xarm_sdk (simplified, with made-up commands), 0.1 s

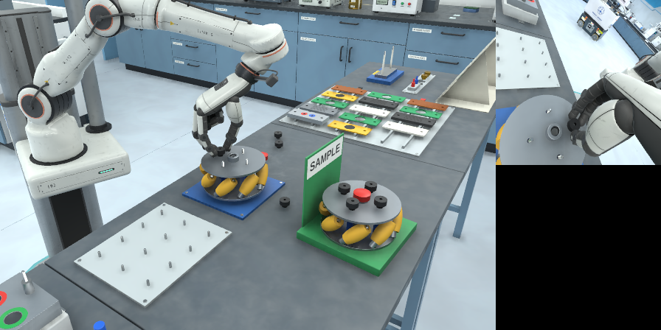R 496 343 111, 0 0 -100, -37 -93 1, 14, tips 13 46 175, 34 83 178, 9 80 177, -15 61 79, -31 59 72. Camera 1399 -117 616, -75 45 -48, 53 85 -2
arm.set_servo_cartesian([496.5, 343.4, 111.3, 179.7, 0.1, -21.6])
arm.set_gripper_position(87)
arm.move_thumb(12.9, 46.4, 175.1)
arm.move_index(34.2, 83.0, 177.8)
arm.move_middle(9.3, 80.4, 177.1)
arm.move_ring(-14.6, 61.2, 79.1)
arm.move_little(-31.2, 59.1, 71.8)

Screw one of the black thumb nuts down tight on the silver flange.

arm.set_servo_cartesian([498.2, 342.5, 112.2, 180.1, 0.0, -22.1])
arm.set_gripper_position(96)
arm.move_thumb(13.4, 45.7, 175.1)
arm.move_index(34.1, 83.8, 177.8)
arm.move_middle(9.3, 80.8, 176.9)
arm.move_ring(-14.6, 60.2, 79.1)
arm.move_little(-30.5, 59.0, 71.8)
